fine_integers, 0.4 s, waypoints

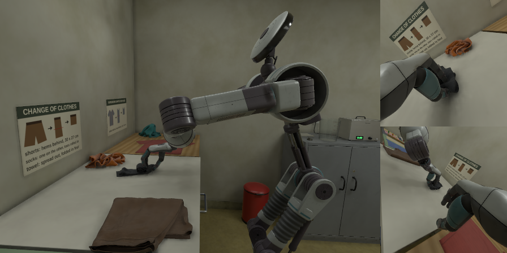R 549 -343 945, 24 25 -94, 67 65 34, 46, tips 22 25 153, 30 91 154, 6 91 154. L 705 -63 869, 34 5 -94, -93 -15 -35, 21, tips 22 -36 153, 30 -77 155, 6 -79 155. Base. Camera 429 1073 1291, 5 -99 -16, -100 -5 2
54949,-34294,94508,11550,27394,4926,4570,2158,2486,15295,2977,9081,15416,588,9112,15435,70537,-6289,86860,-21745,18493,-3340,2136,2162,-3616,15329,2952,-7676,15505,606,-7907,15466,0,0,0

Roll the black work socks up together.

54963,-34270,94486,11550,27395,4926,4532,2157,2519,15286,2947,9164,15425,595,9137,15426,71182,-6134,86601,-21748,18495,-3345,650,2177,-4319,15336,2953,-6633,15431,605,-7043,15479,-2,14,0
